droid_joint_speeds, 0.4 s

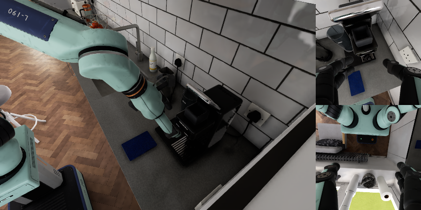R joints -52 25 8 55 -85 159 -105, 366 46 532, 0 0 -100, 0 100 0, 152, tips 0 -92 177, 15 90 178, -15 90 178. L joints 47 0 5 93 -53 58 120, 388 757 301, 14 50 -86, 96 -26 0, 80, tips 0 52 177, 15 -51 178, -15 -51 178. Torso joints 542. Camera 612 560 678, -57 38 -73, 55 83 1

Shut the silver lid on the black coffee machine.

[0.00, 0.00, 0.00, 0.00, 0.00, 0.00, 0.00, 0.00, 0.000, 0.000, 0.000, 0.000, 0.000, 0.000, 0.000, 0.000, 0.000, -0.15, 0.03, 0.10, -0.39, -0.32, 0.14, -0.03, 0.47, 0.000, 0.000, 0.000, 0.000, 0.000, 0.000, 0.000, 0.000, 0.000, 0.000]
